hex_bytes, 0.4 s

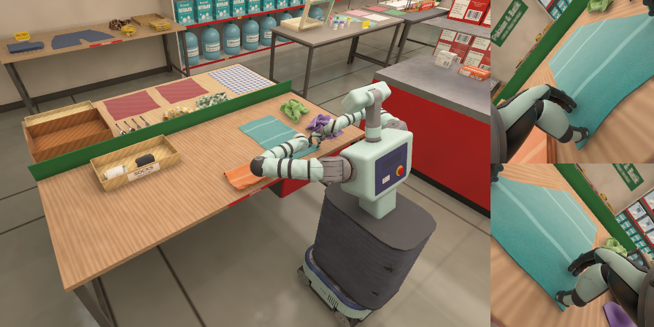R 414 1041 1421, 0 100 0, -58 0 81, 40, tips 13 13 104, 18 65 105, 3 66 105. L 231 1043 1293, 0 100 0, 58 0 -81, 40, tips 13 -13 104, 18 -66 105, 3 -66 105. Base. Camera 1814, 0 64 77, 100 0 0

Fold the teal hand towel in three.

80380985E8008008008228008008008008008008008008007FB7F9888800800800800800800800800800800800800800800800800
